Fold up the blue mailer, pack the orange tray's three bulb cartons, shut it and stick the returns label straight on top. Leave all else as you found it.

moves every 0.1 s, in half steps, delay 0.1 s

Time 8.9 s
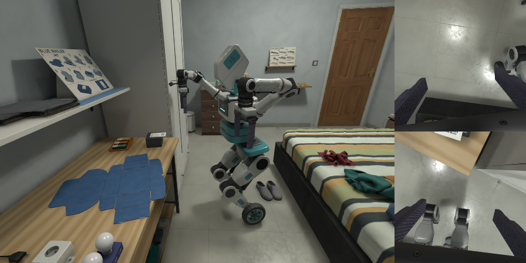C522 R472598604500600500478500598128e498543673 L551599459500600500478500598128e614543499

hold
R500496500 L500496500
R500488500e500488500 L500488500e500488500
R500476500e500474500 L500476500e500474500
R500466500e500464500 L500466500e500464500
R500458500e500460500 L500458500e500460500
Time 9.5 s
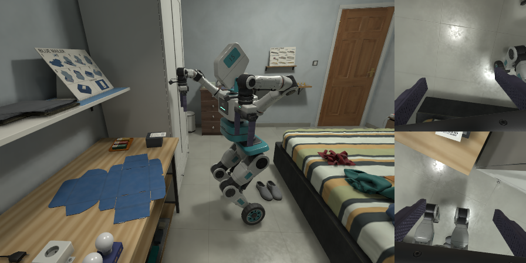C522 R472594604500600500478500598128e498541673 L551595459500600500478500598128e614540499

R500448500e501456497 L500448500e498456501
R500450500e501456497 L500450500e498456501
R502458499e500458500 L500458500e500458500
R500462500e500458500 L500460500e500458500
R500460500e500458500 L500460500e500458500
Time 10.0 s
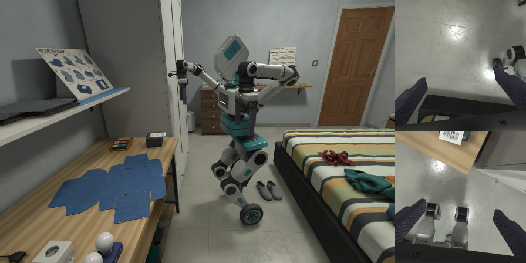C522 R472581603500600500478500598128e498529672 L551582459500600500478500598128e613528499

R500458500e500460500 L500458500e500458500
R500458500e500460500 L500458500e500460500
R500460500e500460500 L500458500e500460500
R500460500e500460500 L500460500e500460500
R500460500e500460500 L500462500e500460500
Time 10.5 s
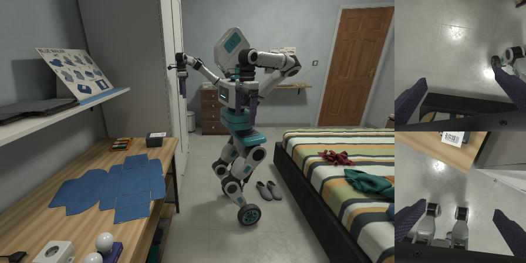C522 R472569603500600500478500598128e498517672 L551570459500600500478500598128e613517499

R500462500e500460500 L500462500e500460500
R500462500e500460500 L500460500e500460500
R500462500e500460500 L500462500e500460500
R500460500e500460500 L500462500e500460500
R500460500e500460500 L500462500e500460500
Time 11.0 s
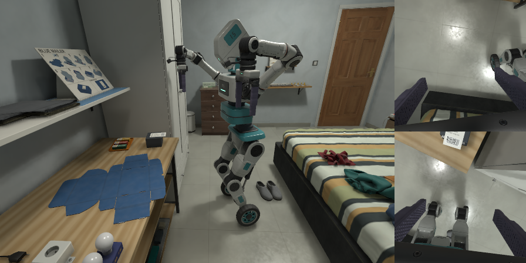C522 R472558603500600500478500598128e498506672 L551559459500600500478500598128e613505499

R500468500e498462501 L500466500e502462499
R500478500e498470504 L500478500e503470498
Re497484502 L500492500e503486498
hold
hold
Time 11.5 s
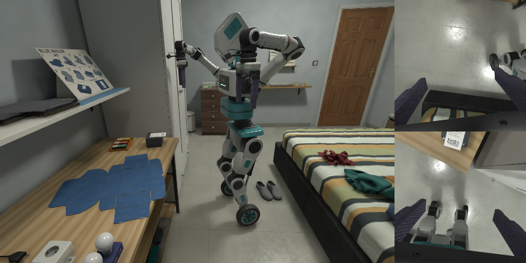C522 R472552603500600500478500598128e497498673 L551553459500600500478500598128e614497499

hold
hold
R500498500 L500498500
B500500504
B500500511
B500500520
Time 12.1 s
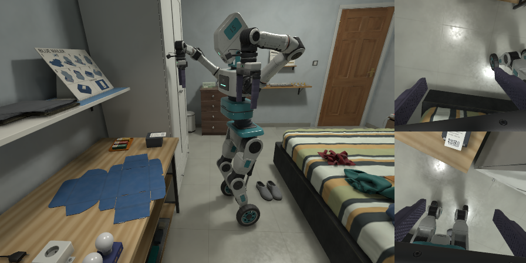C522 R472552603500600500477500597128e497498673 L552553459500600500477500597128e614497499

L502500499 B500500530
B500500539
R501500497 L502500499 B500500547
L503500501 B500500554
B500500560
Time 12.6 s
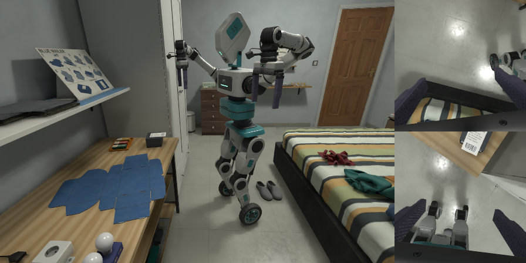C522 R474552587500600500464500593128e490498661 L575553456500600500464500593128e628497504

B500500566
L502498499 B500500571
B500500574
B500500577
B500500579
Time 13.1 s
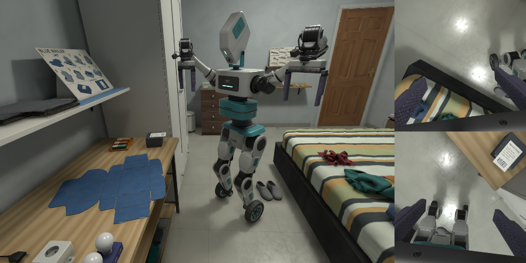C522 R484552559500600500440500580128e480498636 L616553459500600500440500580128e654497520

B500500579
R502498499 B500500578
B500500577
R500500500 B500500574
B500500570
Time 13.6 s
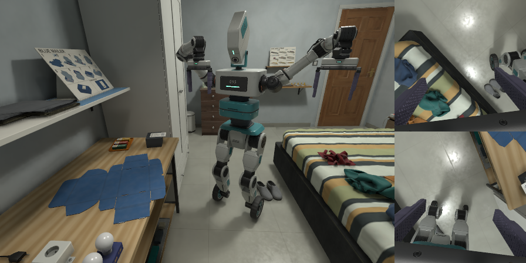C522 R504552532500600500419500559128e477498604 L660553477500600500419500558128e678497546

B500500565
B500500559
B500500553
R498500501 B500500545
L497500499 B500500537
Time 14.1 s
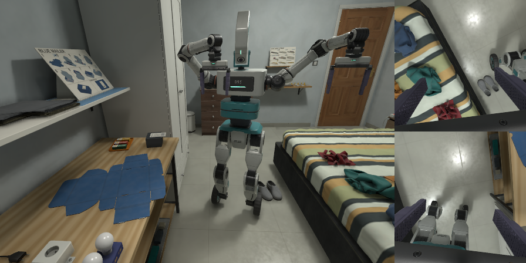C522 R524552516500600500408500538128e482498579 L689553498500600500408500538128e691497571

B500500528
B500500519
R498500501 B500500510
L499500498 B502500503
B508500500
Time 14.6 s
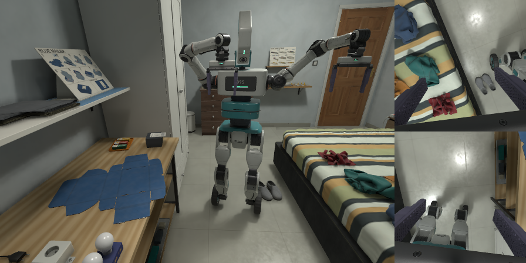C522 R532552512500600500405500531128e485498569 L697553507500600500405500531128e694497581

R499500498 B516500500
B525500500
B533500500
B540500500
B547500500
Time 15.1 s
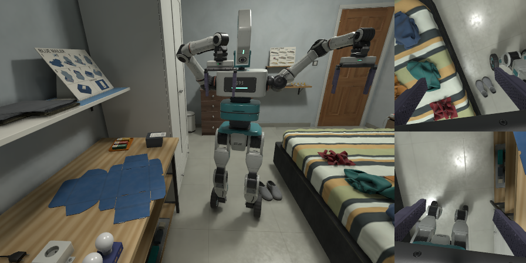C522 R528552500500600500405500531128e482498560 L693553495500600500405500531128e691497571

B553500500
B557500501
B561500501
B565500500
B568500500
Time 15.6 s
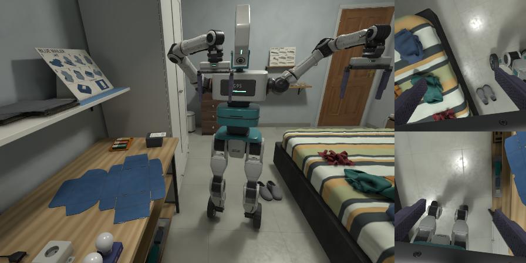C522 R518552470500600500405500531128e473498531 L683553465500600500405500531128e682497543

B569500500
B569500500
B567500500
B565500501
B563500501
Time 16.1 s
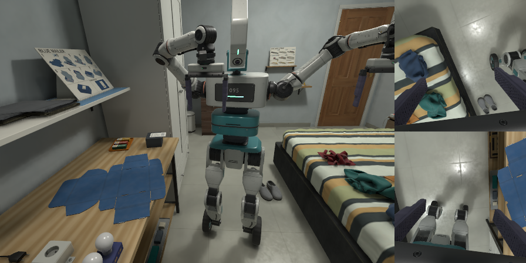C522 R507552434500600500405500531128e461498495 L672553429500600500405500531128e670497507

B559500500
B554500500
B548500500
B542500500
B535500500
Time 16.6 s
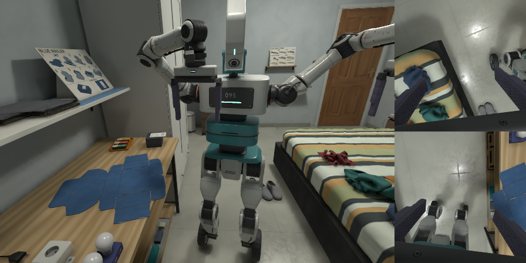C522 R497552405500600500405500530128e451498464 L662553400500600500405500530128e660497477

B527500500
B519500500
B511500500
hold
hold
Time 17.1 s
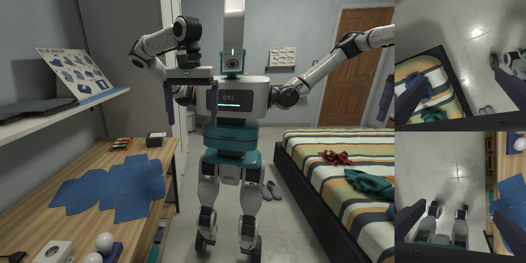C522 R494552394500600500405500530128e447498451 L659553389500600500405500530128e656497464

hold
hold
hold
B500500499
B500500493
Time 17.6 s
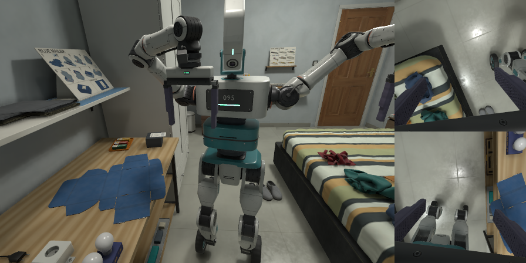C522 R494552394500600500405500530128e447498451 L659553389500600500405500530128e656497464

B500500483
B500500473
B500500463
R498500501 L497500499 B500500455
B500500447
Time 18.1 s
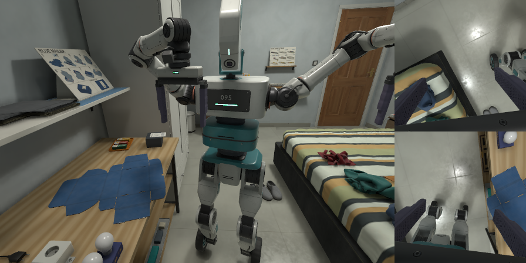C522 R485552400500600500408500540128e444498459 L649553379500600500408500540128e654497455

R498500501 L499500498 B500500440
B500500434
B500500429
L497498499 B500500425
B500500423
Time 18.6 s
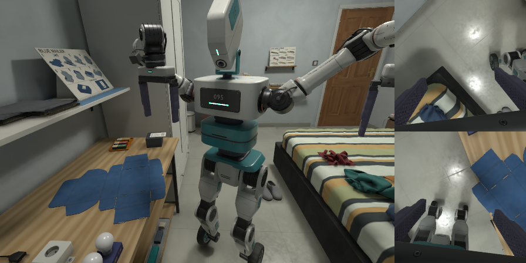C522 R463552417500600500421500561128e439498484 L617553356500600500421500561128e641497430

L500500500 B500500422
B500500422
B500500423
B500500425
B500500429
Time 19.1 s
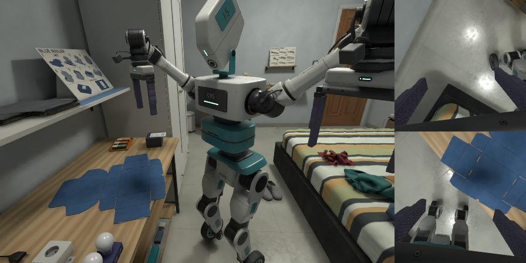C522 R445552445500600500443500582128e441498516 L573553341500600500443500582128e618497403

B500500434
B500500441
B500500448
B500500456
L503500501 B500500464
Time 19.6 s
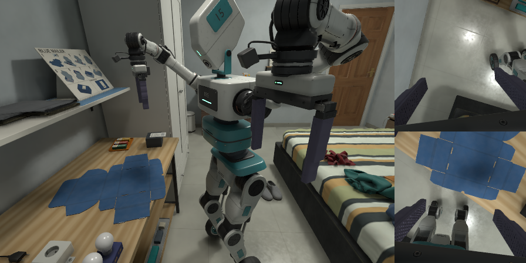C522 R436552469500600500463500593128e450498540 L537553338500600500463500593128e594497388

B500500473
B500500483
R501500497 L503500498
hold
hold
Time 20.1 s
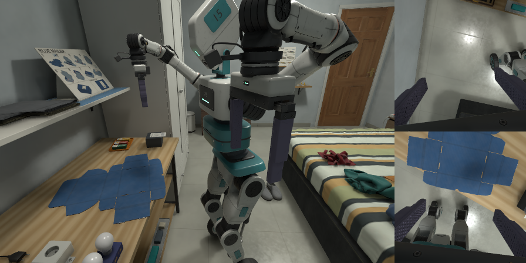C522 R435552476500600500470500595128e455498548 L526553339500600500470500595128e585497384

hold
L498500501
hold
hold
R488516537493522486460 L481522508507506507460
R479532574484546469460 L462546518513512516460
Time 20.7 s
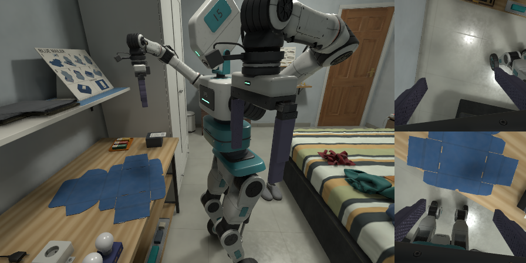C522 R435552476500600500470500595128e454498548 L527553339500600500470500595128e585497384

R479540588482556462460 L453552527517512518460
R489542584482556459500e494552607 L454548528517510518500
R499540575484556458500 L456548527515510519460
R505540569486554457460 L455546530516510521460
R509540564487552456460 L455544533516508521460
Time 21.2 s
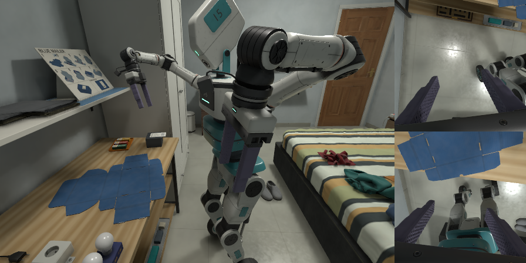C522 R432562497528593476522518596088e452511576 L515566345485598515481482597073e587506377

R512536554486552454460 L451542535516508521460
R518530545484552455460 L451538535517506522467
R518526538486552454460e544554574 L452536537517504522500
R516520531485550452460e548550564 L453534538517502522500
R514514524484548451460e548554557 L452534539517502522500
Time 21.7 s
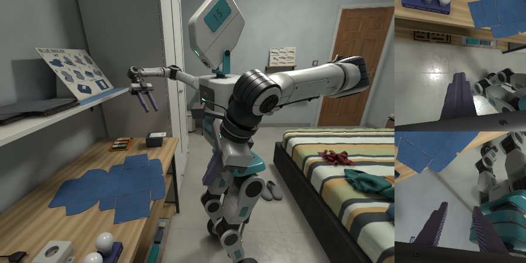C522 R436571512545570445572508569048e461529600 L502577355467589532493464593000e589517371

R511510519484548451460e552550552 L449530539517500522500
R507506514484548451462 L449528539517498522500
R501500509484546448500 L448526542517496522500
R494496509484544448500 L448524542517494522500
R486492507484544448500 L446522538517492522500
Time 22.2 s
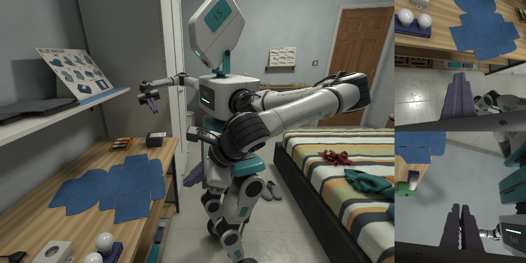C522 R438574517538538416592475530000e475542614 L488586367450573546502448585000e589525368

R482490505483544446500 L446522538519490521500
R473488506482542445500 L447522536519486521500
R466488506482540445500 L447522536518484519500
R460488508482538445500 L446522534518482517500
R453490509482538445500 L445526532519480514500
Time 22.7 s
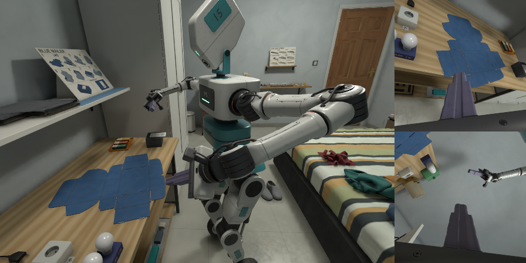C522 R432571518512509401573432503000e489550620 L473592377432553550505434575000e587532365

R449492510481538443500 L448530530519478511500
R445494511480536441500 L451532531517478508500
R441498513480534441500 L454536528514478503500
R440502514480532441500 L457540529513478498500
R440508514482532440500 L462544530513478494500
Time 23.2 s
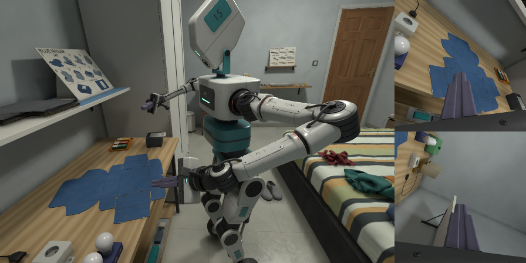C522 R417569521477493403525403500000e496552622 L458601386418538543497423563000e581541360

R438512512481530438500 L466546532511480491500
R440520511481530438500 L473550535508484487500
R443526509481530438500 L475550538506488487500
R448530508481528438500 L479548540503490483500
R453536505481528438500 L483548547501494480500
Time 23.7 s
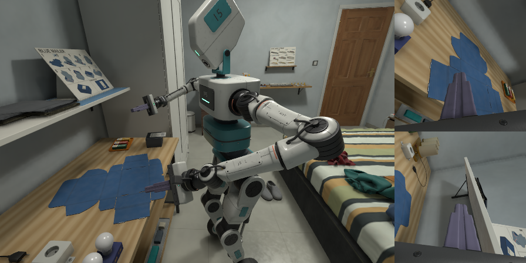C522 R400573525447499415469407520000e496552622 L449614395416543533479418554000e570550356

R460542501482528437500 L486548550498498479500
R467546498484528436500 L489546553496502476500
R475550495486528440500e476502492 L492540553493504476500e436508494
R483554492487528441500 L495534554491508475500e431504498
R492556491490530442500 L496530555485512474500e422500499
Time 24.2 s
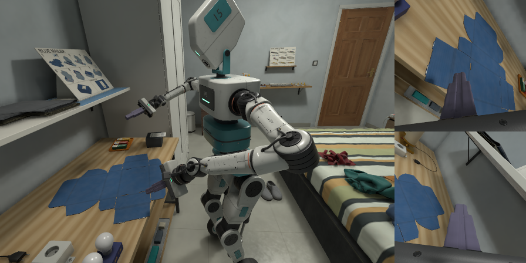C522 R390586525432523430432444547000e490551620 L446626409426560530463426556000e555556354

R503562491492530438500 L499526556478518471500e408498506
R517564486496532436500e455480482 L501514548474522472500e410484512
R529566486498534436500e451484477 L504502536471524474500e416484515
R545568489502536438500 L504490521467524476500
R558562493508538440500 L506480513467524476500
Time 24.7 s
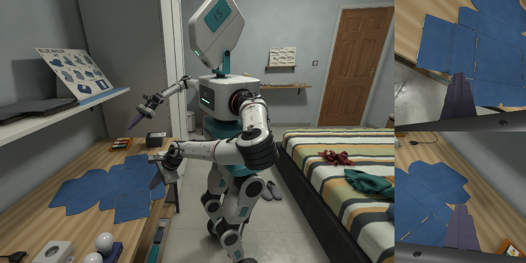C522 R392602521438558448431491572000e479547615 L446632423449582525458451576000e532554356

R571556498514538442500 L506470501465522480500
R583550505521540445500 L506464491463522481500
R593538517528542448500e441464448 L508456483463520481500
R598526528534540453500 L509452477462518482500
R567514525526526471500 L509466484473512489500
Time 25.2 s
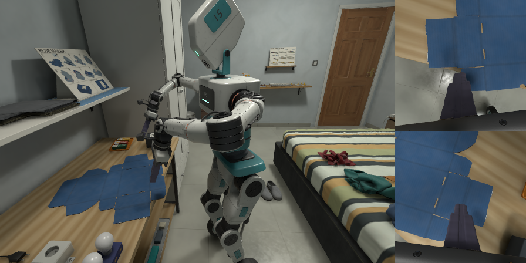C522 R413617522464591479464507593000e464540605 L448623422470595503471487595000e514544363

R527504511511510488500 L504486495
L501500497499500498500
hold
hold
hold
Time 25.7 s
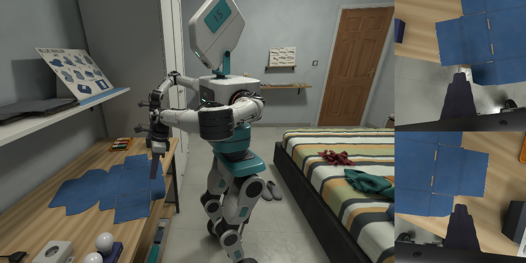C522 R422618525475597493476500597000e459537600 L449618420475597493475500597000e510540365

R493508504 L494508506
R489522509 L489520509
R491550508 L490548507e482514509
R497572502 L494574502
R499582498 L499584498
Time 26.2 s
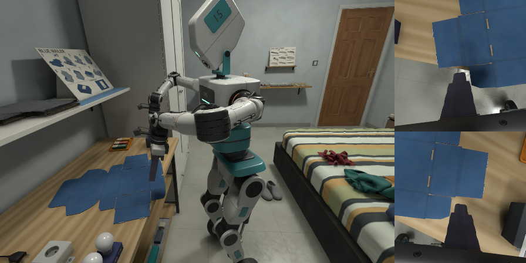C522 R421624526475597493476500597000e458539600 L447624421475597493475500597000e507542367

R500586500 L502586499
R500584500 L500584500
R500580500 L500580500e489538509
R500558500 L500562500
R500534500e497524495 L500542500e497514502
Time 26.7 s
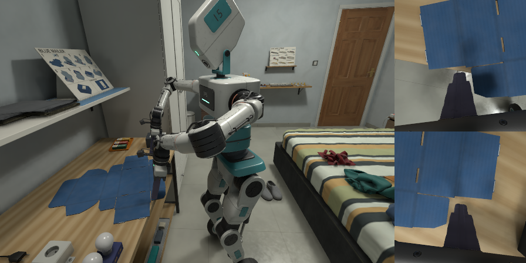C522 R420647526475597494476500597000e453547595 L447647421475597493475500597000e504553369

R502522499 L500520500e498512504
R500518500 Le502504499
R500512500
hold
hold
